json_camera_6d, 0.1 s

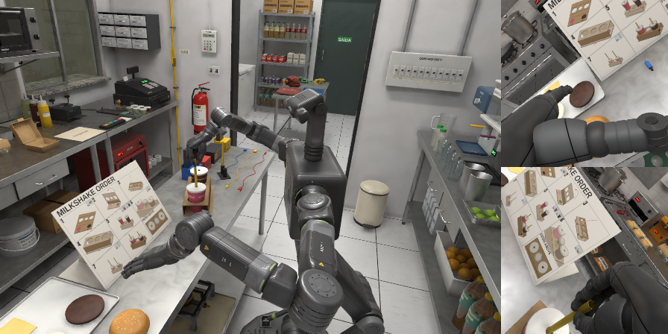R -232 -18 1414, -9 91 41, -94 5 -33, 0, tips 16 41 123, 25 55 126, 6 47 123, -10 43 56, -22 42 51. L -232 301 890, -4 91 42, 96 15 -23, 96, tips 115 7 57, 26 -141 100, 5 -153 102, -17 -145 98, -38 -123 84. Base. Camera 1709, 4 -91 -42
{"right": {"position": [-0.232, -0.018, 1.414], "rotation": [0.320, 0.413, -0.853, -0.943, 0.053, -0.329], "gripper": 0.000, "thumb": [0.016, 0.041, 0.123], "index": [0.025, 0.055, 0.126], "middle": [0.006, 0.047, 0.123], "ring": [-0.010, 0.043, 0.056], "little": [-0.022, 0.042, 0.051]}, "left": {"position": [-0.232, 0.301, 0.890], "rotation": [0.273, -0.398, 0.876, 0.961, 0.149, -0.232], "gripper": 0.096, "thumb": [0.115, 0.007, 0.057], "index": [0.026, -0.141, 0.100], "middle": [0.005, -0.153, 0.102], "ring": [-0.017, -0.145, 0.098], "little": [-0.038, -0.123, 0.084]}, "base": [0.000, 0.000, 0.000]}

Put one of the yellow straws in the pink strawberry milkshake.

{"right": {"position": [-0.232, 0.016, 1.435], "rotation": [0.321, 0.413, -0.852, -0.944, 0.062, -0.325], "gripper": 0.000, "thumb": [0.016, 0.053, 0.119], "index": [0.022, 0.045, 0.123], "middle": [0.006, 0.045, 0.122], "ring": [-0.010, 0.043, 0.056], "little": [-0.021, 0.041, 0.052]}, "left": {"position": [-0.232, 0.301, 0.890], "rotation": [0.273, -0.397, 0.877, 0.961, 0.149, -0.232], "gripper": 0.096, "thumb": [0.115, 0.008, 0.057], "index": [0.026, -0.141, 0.100], "middle": [0.004, -0.154, 0.101], "ring": [-0.017, -0.145, 0.097], "little": [-0.038, -0.123, 0.085]}, "base": [0.000, 0.000, 0.000]}
